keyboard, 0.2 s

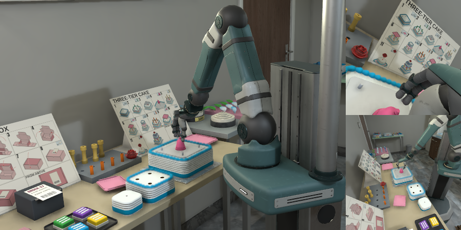R 5 513 1624, -8 99 9, -40 -12 91, 37, tips 15 20 124, 24 73 125, 6 73 126. Base. Camera 1413, -1 25 97, 100 5 0

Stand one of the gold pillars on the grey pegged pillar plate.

> a25 r16 w4 q3 x4 thumb 0 1 0 index -1 0 0
